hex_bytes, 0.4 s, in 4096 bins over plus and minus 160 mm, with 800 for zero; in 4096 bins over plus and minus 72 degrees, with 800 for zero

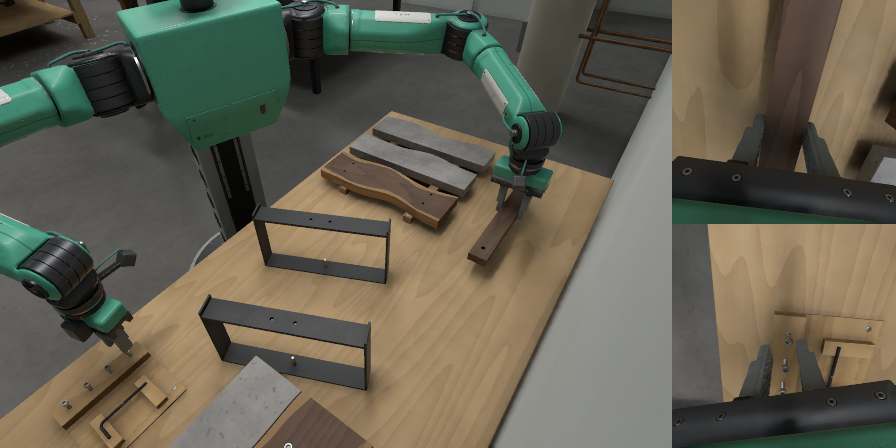R -434 652 392, 0 100 0, 93 0 -38, 26. L 372 665 719, 0 100 0, -79 0 61, 39. Base. Camera 1471, -4 69 72, 100 5 0

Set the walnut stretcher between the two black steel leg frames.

8068017FB800800800C32A567FD7687FC7FE8BDFED800800800
